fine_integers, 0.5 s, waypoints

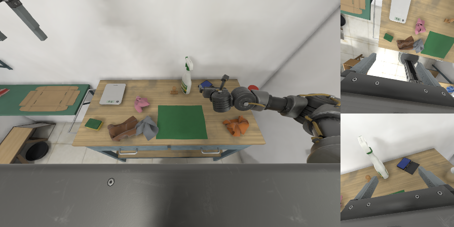R 592 -238 1086, 87 -9 -49, -9 -100 2, 110. L 478 428 1414, 0 0 -100, 0 -100 0, 110. Base. Head 0 59. Camera 118 0 1576, 52 0 -86, 0 -100 0
59236,-23766,108591,26487,-1070,15573,11000,47766,42831,141444,31400,10,30,11000,0,0,0,-15,10283

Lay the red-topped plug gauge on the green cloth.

52849,-40392,101965,23229,-8813,12965,11000,47747,42894,141395,31402,8,32,11000,2,0,-1,-14,10281
